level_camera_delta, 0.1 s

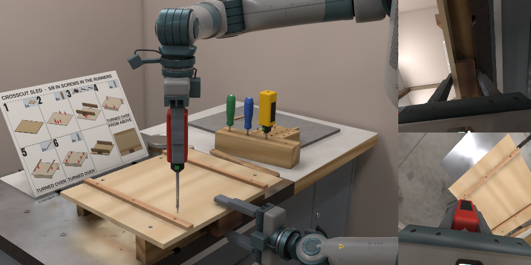R -38 389 1008, 1 100 0, 2 0 100, 42. L 56 581 1101, -73 0 68, 0 100 0, 70. Base. Camera 624, 0 32 95, 100 -1 0

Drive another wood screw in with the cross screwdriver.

R499501501500500500490 L500500500
